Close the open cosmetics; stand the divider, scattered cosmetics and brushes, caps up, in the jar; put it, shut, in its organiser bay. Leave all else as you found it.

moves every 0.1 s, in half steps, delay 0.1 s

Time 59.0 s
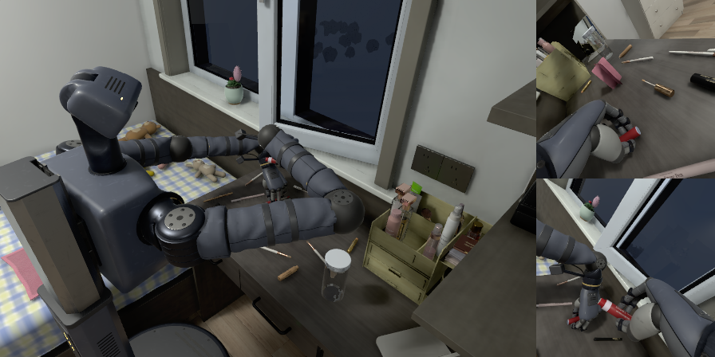C534 R513654504508597523531475592012t515531625i524558625m506558625r490543556l478542551e542621400 L505713523500600500453500588012t515469624i523441626m506441625r490460560l479460555e424653520

R500494500 L500494500
R499490502 L500486500t501483495r500499498l500499498
R497488501497502501500 L500480500
R495488502497504503500 L500476500500498500500
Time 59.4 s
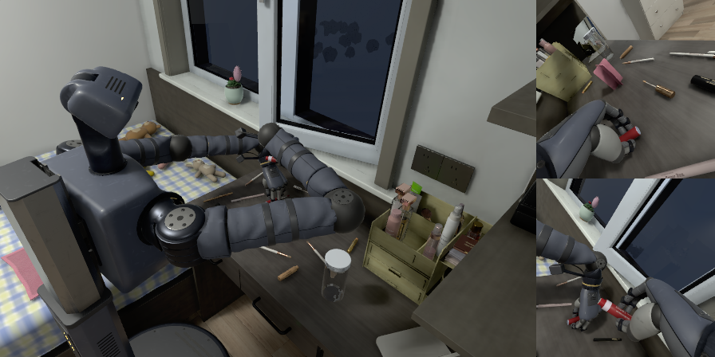C534 R513653504507597523531476592012t515531625i524558625m506558625r490543556l478542551e542620400 L505711523500600500453500588012t515468624i523441626m506441625r490459557l478459552e424652520

R495490502496504505500 L499464508497492501500r500499499l500499499
R497492503493506506500 L496454518497482503500
R495492506491510509500 L496450523494462504500
R491492509487514514500t501517494 L496450523489444506500
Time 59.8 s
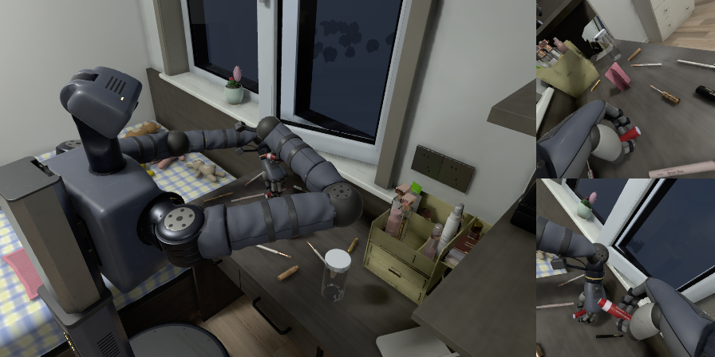C534 R512651505504598518536481591012t515531625i524558625m506558625r490543556l478542551e541618403 L505703526499600498443501582012t515468625i523441626m506441625r490458556l478458551e421650523

R487494509483518519500 L494450524485436504500e440488541
R484496510480522524500 L494452524486432502500e435484541
R483500512478526529500 L495454522486430502500e435484536
R483504514478528534500 L495456520487432500500e440484530
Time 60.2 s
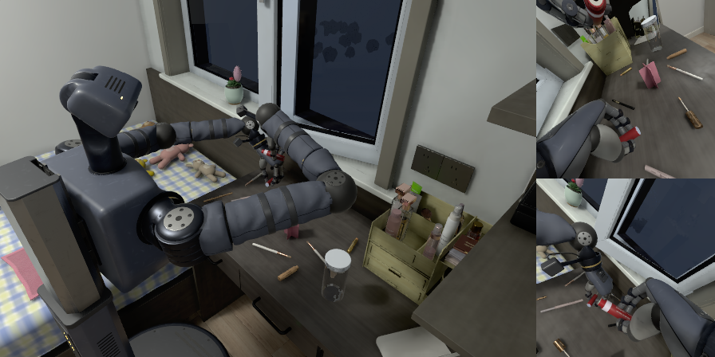C534 R508650507490599506551500586012t514532624i524558625m506559625r490543556l478542551e539615411 L504692530499599488411505545012t515468625i523441626m506441625r490458556l478458551e409647532

R483506514480530535500 L495460520487434499500e445480525
R483508514482530536500 L495460520488436497500e451474522
R483512512485528537500 L494464517488438497500i499509497r500499499e457472518
R483514512487528538500 L495466515489440495500
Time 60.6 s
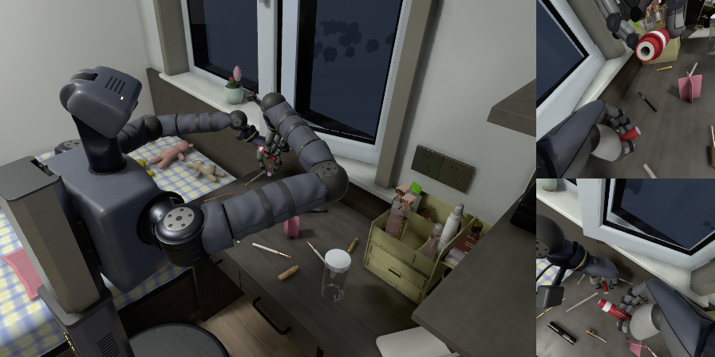C534 R503651509463593496565529571012t514532624i524558625m506559625r490543556l478542551e536615419 L503683535509598481400508497012t515468625i523441626m506441625r490458556l478458551e397642538

R482514511489528539500 L496468514491444496500
R480514511491530540500 L496468514491444496500
R479518508494530541500 L494468513494442495500
R479520508497528540500 L493466515494440495500
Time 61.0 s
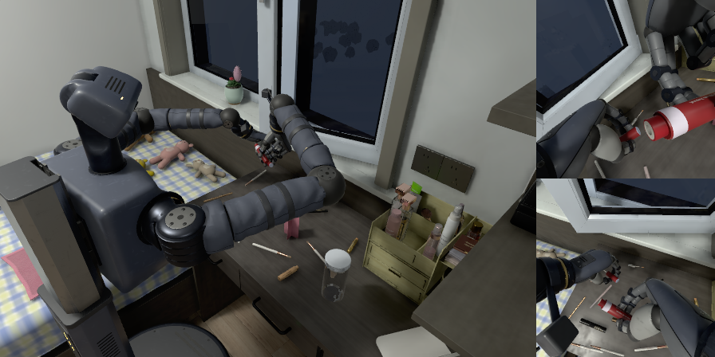C534 R498654512436577501566554552012t514532624i524558625m506559625r490543556l478542551e536620423 L502676538521596481412510454012t515469625i524441626m506441625r490457556l478458551e390637540

R480520511499528541500 L495466515492436494500
R478520510503530541500e510534483 L495464515494432493500
R476522509506530540500 L493464515497432492500e524482496
R474522508506528540500 L494464513497430492500e539480491
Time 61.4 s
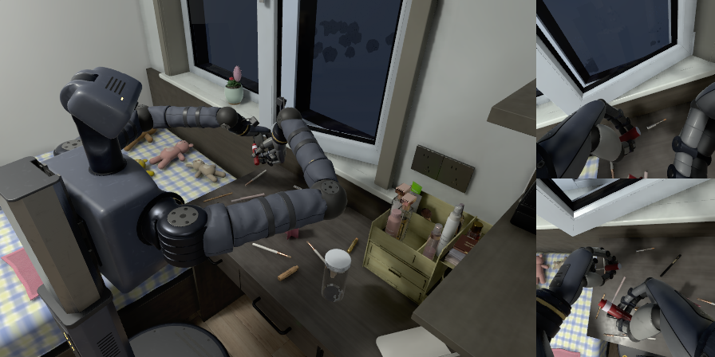C534 R492658515418554518556573539012t514532624i524558625m506559625r490543556l478542551e537628420 L501669542533594490444511418012t515469625i524441626m506441625r490457556l478458551e391634540

R472526509509528539500e504530486 L495464511497430492500e550480487
R472528509510530540500t503516495m500492496e504556471 L494468513496430494500e556482479
R469526510515530540500 L494466513498430495500e565480479
R467530509517528536500 L495468511498430495500e570482472
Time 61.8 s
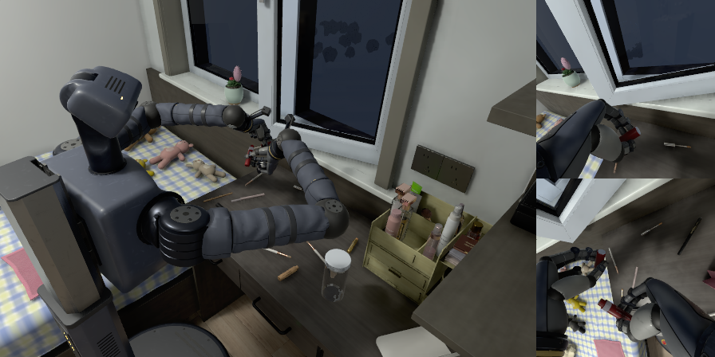C534 R486662518412525540540585534012t514532624i524558625m507558625r490543556l478542551e539638414 L500660546540591508494511401012t515469625i524441626m506441625r490457556l478458551e400630538

R471526511516524532500 L496468509499428493500e575482466
R472524509513520525500 L494470508500428496500e570470462
R476520509511516518500 L493476506500432496500e567452458
R481514507509512513500 L493476506500434496500e560444455
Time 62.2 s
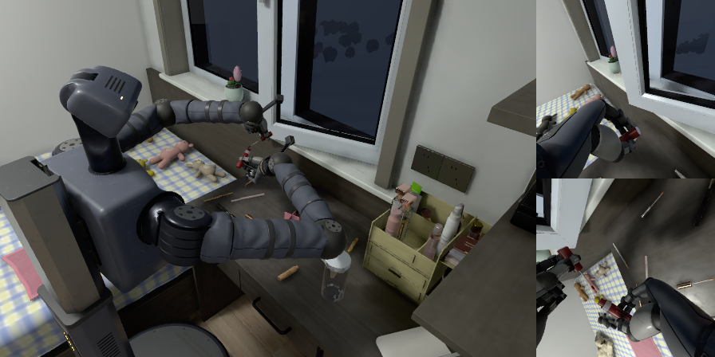C534 R479667521417501556527589538012t515531624i524558625m507558625r490543556l478542551e538650409 L499654548535590528546510412012t515469625i524441626m506441625r490457556l478458551e415625531

R484512506507510510500 L492478503502446496500e549452459
R485512504505508509500 L490486498501460498500e533458467
R490506502 L487494494499474497500e518466480
L485498493500486500500e504474491
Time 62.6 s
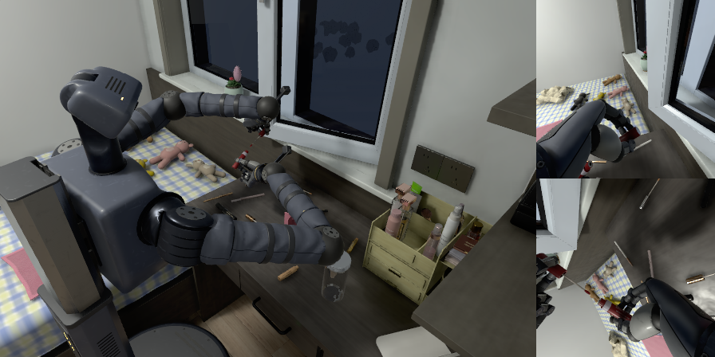C534 R476669523422492561522589540012t515531624i524558625m507558625r490543556l478542551e537654408 L497650549524588540576509435012t515469625i524441626m506441625r490457556l478458551e425614523

L491500496500494500500e502486496
hold
hold
hold
hold
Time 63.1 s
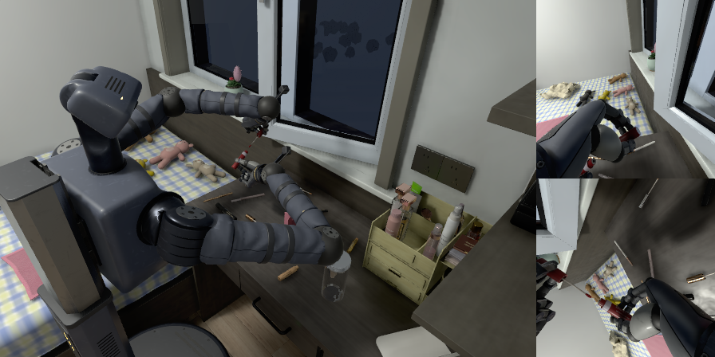C534 R476669523422492561523589540012t515531624i524558625m507558625r490543556l478542551e537655408 L495650548523588541578508439012t515469625i524441626m506441625r490457556l478458551e425611521

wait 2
L497504497
L495508491501498498500
L493508490e495496502
L492506490e495490502
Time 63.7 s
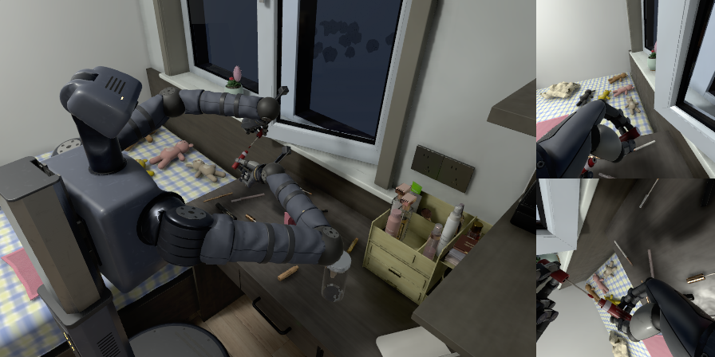C534 R476669523422492561523589540012t515531624i524558625m507558625r490543556l478542551e537655408 L495651548523588541579508439012t515469625i524441626m506441625r490457556l478458551e425611522

L491504491e495490502
L493506492
L493506492
L492506490
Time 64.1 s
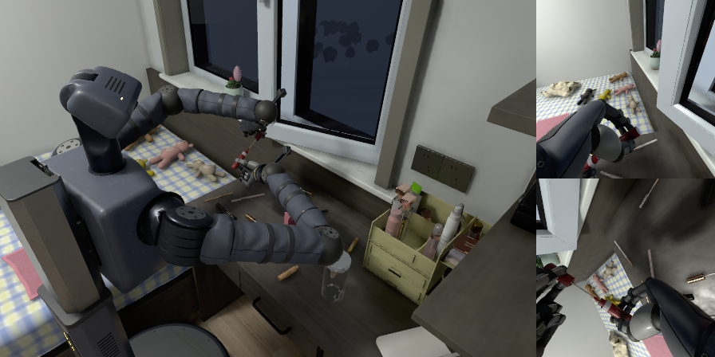C534 R476669523422492561523589540012t515531624i524558625m507558625r490543556l478542551e537655408 L493652546523588542579508439012t515469625i524441626m506441625r490457556l478458551e424610522

L489510486e495492502
L484512482e492488503
L481512478e491492505
L481514478t502484495i498510496e491494505
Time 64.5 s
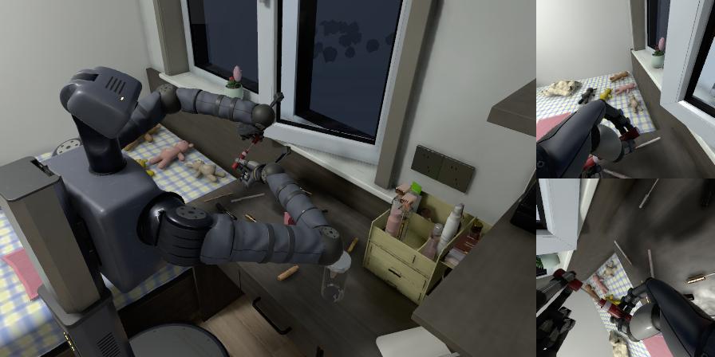C534 R476669523421492561523589540012t515531624i524558625m507558625r490543556l478542551e537655408 L490654542523588542579508439012t515469625i524441626m506441625r490457556l478458551e422608523

L483516479e492492503
L483514479e495494502
L483512479e495494502
L484512482e495494502
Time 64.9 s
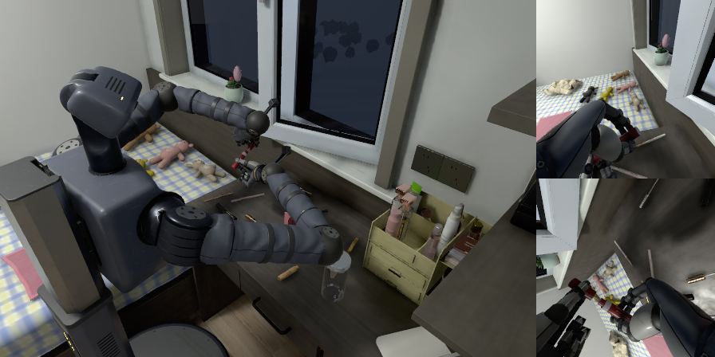C534 R476669523422492561523589540012t515531624i524558625m507558625r490543556l478542551e537655408 L487657538523588542579508439012t515469625i523442625m506441625r490457556l478458551e421607524

L489510486
L490508489498500499500
R501498503 L493506492491506491500
L492504499482514481500
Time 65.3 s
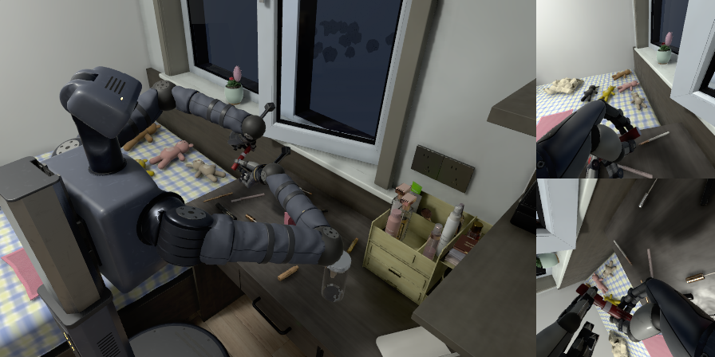C534 R476670522421492561523589540011t513532624i524557625m507559625r490543556l478542551e537655408 L484659535524588542579507439012t515469625i523442625m506441625r490457556l478458551e420607525

L489504506467526461500e405502554
L487508509451538445500t498483495i499508497m500507497e358520570
Rt505517495i499492498 L484506510445544438500e333548567
L487508509448544437500
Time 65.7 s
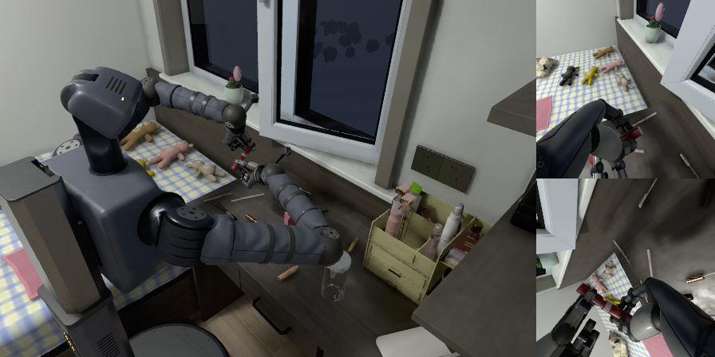C534 R476670522421492561523589540012t513532624i524557625m507558625r490543556l478542551e536655408 L483660535558581507559464427012t517469625i524442625m506441625r490457556l478458551e391612539

L493506506462532452500
L496502505476520470500
L500500500489510486500
hold
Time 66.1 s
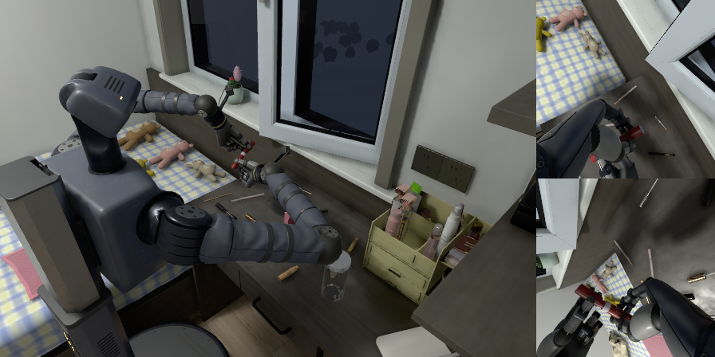C534 R476669523421492561523589540012t514531624i524557626m507558625r490543556l478542551e537655408 L483660535578559477529434431012t515469625i524442625m507441625r490457556l478458551e375621542

hold
hold
hold
L500500500501502498500e495474498
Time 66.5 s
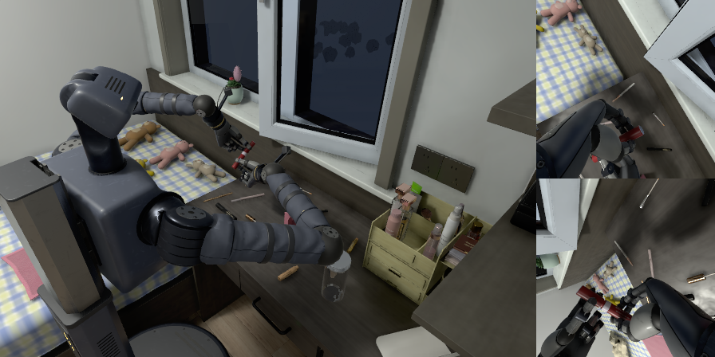C534 R476669523422492562523589540012t515531624i524558626m507558625r490543556l478542551e537655408 L483660535578557475527432432012t514469625i524442625m507441625r490457556l478458551e374622542

Le496450494
L500498500500500500500e498436490
Le503438488
Le504442486
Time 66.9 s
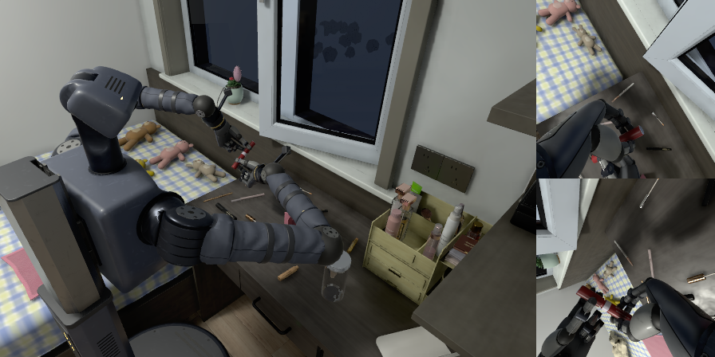C534 R476669523422492561523589540012t515531624i524558626m507558625r490543556l478542551e536655408 L483660535578556475526432431012t514469625i524442625m507441625r490457556l478458551e373613541

Le506440483
Lt503483495e507438479
Le511438476
Le514440474
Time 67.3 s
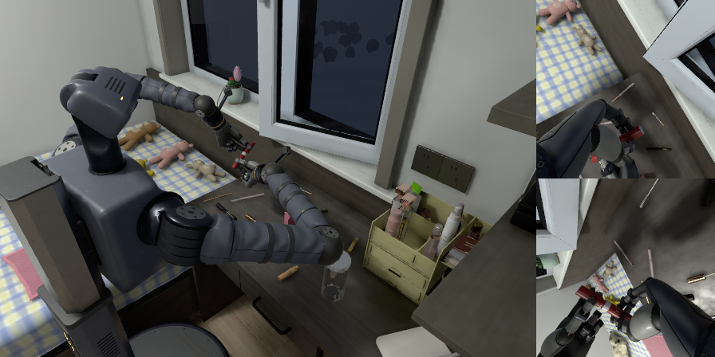C534 R476669523422492561523589540012t515531624i524558626m507558625r490543556l478542551e537655408 L483660535579556475526432431012t514469625i524442625m507441625r490457556l478458551e374600537

Le517442473
L499498497506496507500
L500498496512490517500e533476484
L501498494516486523500e543488487
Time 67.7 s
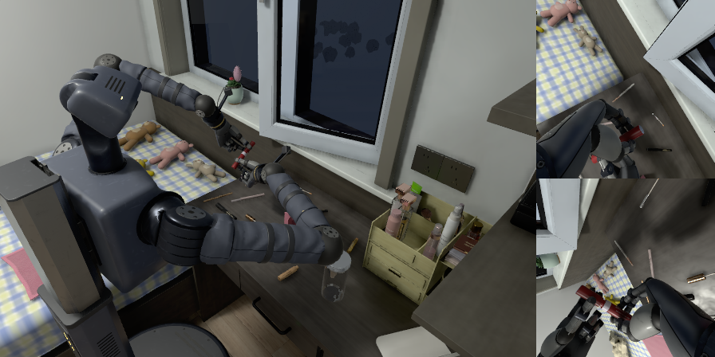C534 R476669523422492561523589540012t515531624i524558626m507558625r490543556l478542551e536654408 L483660535578558477529434431012t515469625i524442625m507441625r490457556l478458551e378588532

L502496495520484524500
L503496493521482523500
L501496492521482523500
L502500490520484524500e574456444
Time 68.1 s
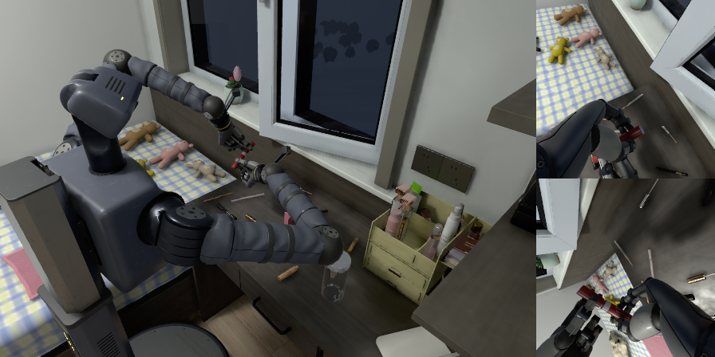C534 R476669523422492561523589540012t515531624i524558626m507558625r490543556l478542551e537655408 L483660534567574497550453427012t515469625i524442625m507441625r490457556l478458551e392582525

L504502491520484529500e600420387
L504498491526478534500e614428361
Rt504516495i498491496 L504496491532474536500e609474380
L504500491530476536500t501485495i498510496m499509495e596510414
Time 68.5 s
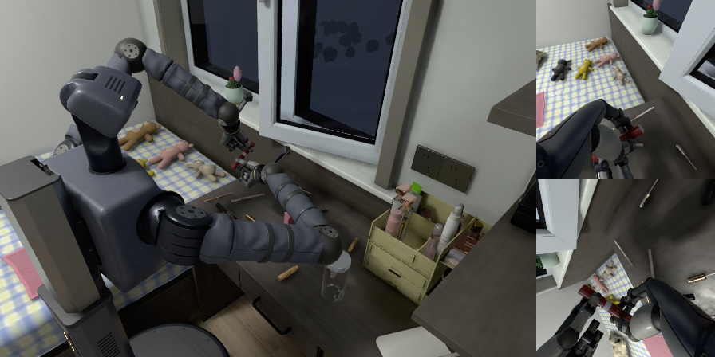C534 R476669523421492561522589540012t515532624i524558626m507559625r490543556l478542551e536655408 L483660534550585517565475429012t516468625i524441625m507441626r490457556l478458551e409570506

L502502495525478531500
L502504496518484524500
L497502497504496506500
L494500499489510486500
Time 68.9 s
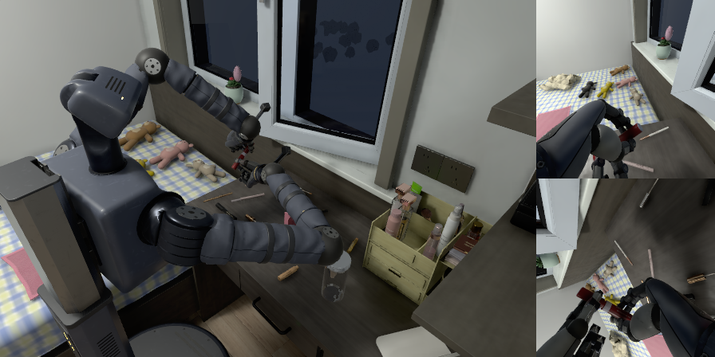C534 R476669523421492561522589540012t514532624i524558626m507559625r490543556l478542551e536655408 L483660533526588540578505438011t516467624i524442625m506441625r490457556l478458551e426574492

L490500508471526463500t500490497i499505498m499506498e413462555
Rt507517495i498493498m499491496 L486504511453538444500t499490497
R499500502500500500500 L486504511446544436500m500505498
L489506510446544436500
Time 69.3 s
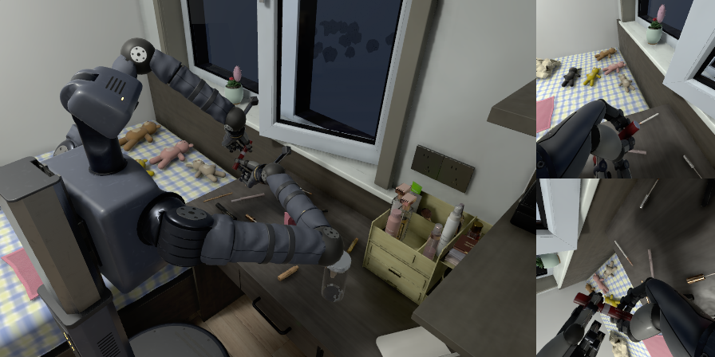C534 R476669523421492561523589541012t513531624i524557625m507559625r490543556l478542551e537655408 L482661534552584516565474428004t516464623i523445624m506445624r490457556l478458551e410568504

L493504506459536451500
L496502500475524469500e408562572
L499500497488512483500
L499500497494504493500
